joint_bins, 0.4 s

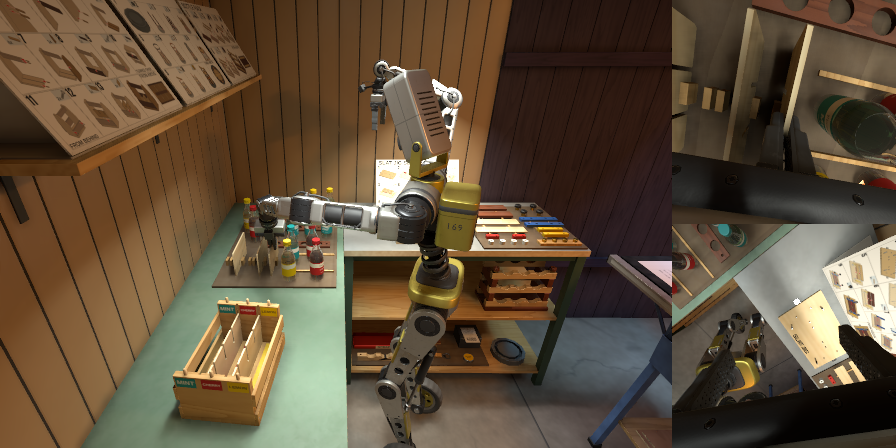R joints 6 138 21 89 -38 111 -165, 302 -356 509, 0 0 -100, 0 -100 0, 110. L joints 92 9 -115 50 -63 60 -35, 596 49 92, 9 -23 -97, -93 -36 0, 4. Torso joints 469. Base. Camera -98 1128 826, 33 -83 -45, -93 -37 0

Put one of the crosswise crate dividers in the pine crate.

128 128 128 128 128 128 128 255 132 130 129 131 128 131 130 0 128 128 128 128
